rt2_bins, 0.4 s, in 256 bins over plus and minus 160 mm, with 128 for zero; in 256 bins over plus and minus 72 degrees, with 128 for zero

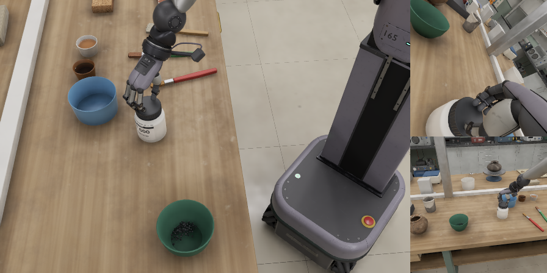R 539 -376 113, 1 -1 -100, 100 -2 1, 26, tips 9 22 103, 18 59 105, 3 61 105, -10 62 102. Camera 959 157 865, -46 -39 -80, -65 76 -1

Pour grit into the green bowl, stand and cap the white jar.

0 127 127 131 128 128 191 134 128 126 128 128 130 128 128 129 128 128 129 128
